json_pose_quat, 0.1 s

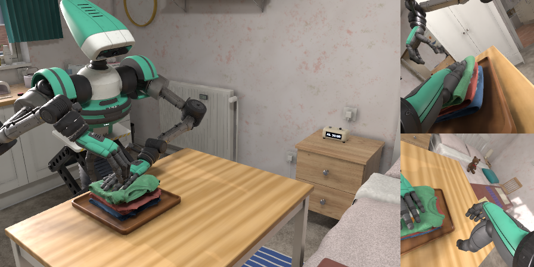R 571 -340 173, 0 0 -100, 74 67 0, 63, tips 15 8 124, 21 86 125, 4 86 125, -12 86 122, -28 88 109. L 432 -203 4, 10 -49 -87, -20 85 -50, 29, tips 53 -105 74, 27 -144 97, 5 -153 102, -17 -142 101, -40 -123 85. Base. Camera 1339 -851 604, -61 71 -33, 76 65 -2
{"right": {"position": [0.571, -0.340, 0.173], "rotation": [0.002, 0.405, 0.914, 0.001], "gripper": 0.063, "thumb": [0.015, 0.008, 0.124], "index": [0.021, 0.086, 0.125], "middle": [0.004, 0.086, 0.125], "ring": [-0.012, 0.086, 0.122], "little": [-0.028, 0.088, 0.109]}, "left": {"position": [0.432, -0.203, 0.004], "rotation": [0.021, -0.107, 0.961, -0.256], "gripper": 0.029, "thumb": [0.053, -0.105, 0.074], "index": [0.027, -0.144, 0.097], "middle": [0.005, -0.153, 0.102], "ring": [-0.017, -0.142, 0.101], "little": [-0.040, -0.123, 0.085]}, "base": [0.000, 0.000, 0.000]}

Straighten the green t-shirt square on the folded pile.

{"right": {"thumb": [0.015, 0.007, 0.124], "index": [0.020, 0.086, 0.125]}, "left": {"position": [0.432, -0.202, 0.002], "rotation": [0.018, -0.108, 0.961, -0.253], "thumb": [0.052, -0.105, 0.074], "middle": [0.004, -0.153, 0.102], "ring": [-0.018, -0.145, 0.094], "little": [-0.040, -0.124, 0.083]}}
